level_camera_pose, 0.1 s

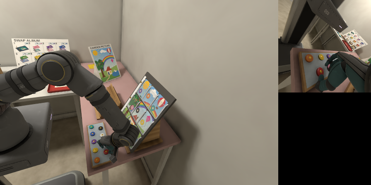R -92 585 356, -1 100 1, -85 -1 52, 19, tips 13 18 90, 14 61 92, 5 37 62. Base. Camera 611, 6 56 83, 99 -11 0
R477646339499600501415499552019t500500500i500500500m500500500 B500500500

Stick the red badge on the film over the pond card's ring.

R477647339499600501415498552020i500500499
